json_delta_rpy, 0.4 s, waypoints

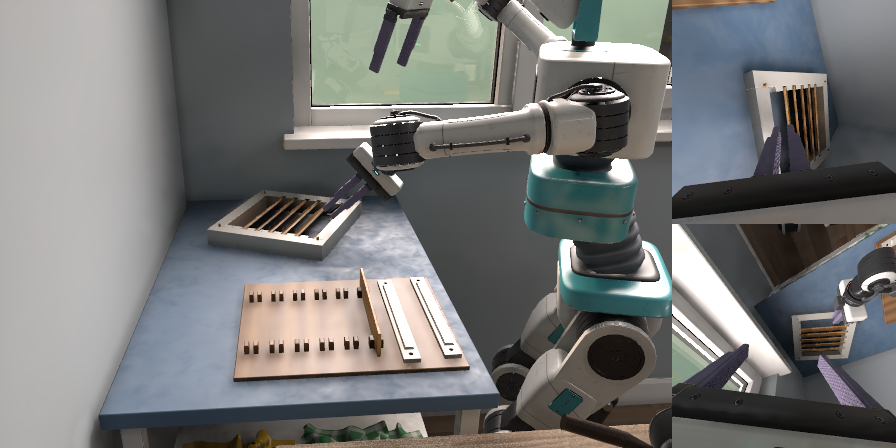R 481 -181 388, 33 -8 -94, 26 97 0, 128. L 560 18 79, 71 1 -71, 71 2 71, 13. Base. Camera 153 1257 572, 28 -88 -38, -95 -31 0

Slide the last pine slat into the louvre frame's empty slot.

{"right": {"position": {"x": 0.0, "y": 0.1, "z": -0.2}, "rotation": {"roll": -0.1, "pitch": 0.0, "yaw": 0.0}}, "left": {"position": {"x": -66.4, "y": 126.5, "z": 30.3}, "rotation": {"roll": 0.1, "pitch": 17.3, "yaw": 8.4}, "grip": 0.22}, "base": {"forward": -0.2, "left": 0.0, "turn_left": 0.0}}
